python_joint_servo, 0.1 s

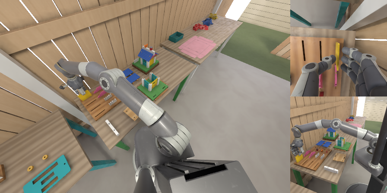R joints -36 67 29 42 -45 79 -3, 597 587 123, 3 17 -99, 83 55 12, 15, tips 0 -20 176, 30 18 178, 0 18 178, -30 18 178. Torso joints 797. Base. Camera 8 143 812, 53 -11 -84, -20 -98 0
arm.servo_j([-0.626, 1.175, 0.498, 0.725, -0.787, 1.375, -0.049])
arm.gripper.move(0.015)
arm.move_thumb(0.000, -0.020, 0.176)
arm.move_index(0.030, 0.018, 0.178)
arm.move_middle(0.000, 0.018, 0.178)
arm.move_ring(-0.030, 0.018, 0.178)
torso.move(0.797)
base.move(0.000, 0.000, 0.000)

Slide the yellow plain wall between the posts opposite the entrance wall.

arm.servo_j([-0.622, 1.186, 0.497, 0.743, -0.780, 1.341, -0.034])
arm.gripper.move(0.005)
arm.move_thumb(0.000, -0.014, 0.176)
arm.move_index(0.030, 0.013, 0.178)
arm.move_middle(0.000, 0.013, 0.178)
arm.move_ring(-0.030, 0.013, 0.178)
